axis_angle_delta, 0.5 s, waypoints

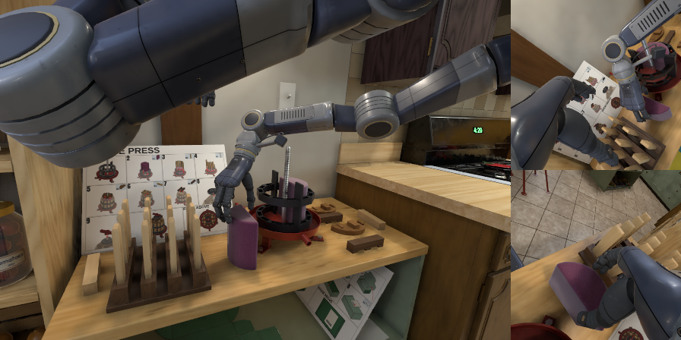R 419 231 134, -7 -11 -99, -46 89 -7, 74, tips 15 2 124, 24 91 126, 6 92 125, -10 40 66, -22 39 59. L 386 330 403, 0 0 -100, -87 50 0, 96, tips 15 12 123, 21 -106 124, 4 -106 125, -13 -107 122, -28 -104 102. Base. Camera -131 421 383, 90 -38 -23, -38 -92 4

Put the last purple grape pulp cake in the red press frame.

right position: 0.0 0.0 -1.2; rotation: 0.59 -0.76 -0.27 0.2; gripper: 7.2; thumb: 0.0 0.3 0.0; index: 0.0 -0.2 0.0; middle: 0.0 -0.3 0.0; ring: 0.0 0.0 0.0; little: 0.1 0.0 0.0
left position: 0.0 0.0 0.0
base: 0.0 0.0 0.0
